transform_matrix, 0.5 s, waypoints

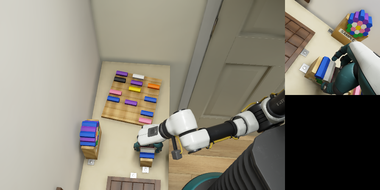R 381 -295 87, 3 5 -100, 93 -38 0, 40, tips 15 9 125, 15 83 126, 6 45 65, -10 42 58, -22 41 53. Camera 533 33 1040, -19 -50 -85, -95 32 2
matrix: 0.374 0.927 0.026 0.381 0.926 -0.375 0.051 -0.295 0.057 0.005 -0.998 0.087; gripper: 0.040; thumb: 0.015 0.009 0.125; index: 0.015 0.083 0.126; middle: 0.006 0.045 0.065; ring: -0.010 0.042 0.058; little: -0.022 0.041 0.053

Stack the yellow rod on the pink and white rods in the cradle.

matrix: 0.375 0.927 0.026 0.381 0.925 -0.375 0.052 -0.296 0.058 0.004 -0.998 0.099; gripper: 0.042; thumb: 0.015 0.008 0.125; index: 0.015 0.086 0.125; middle: 0.006 0.043 0.074; ring: -0.010 0.040 0.066; little: -0.021 0.040 0.058
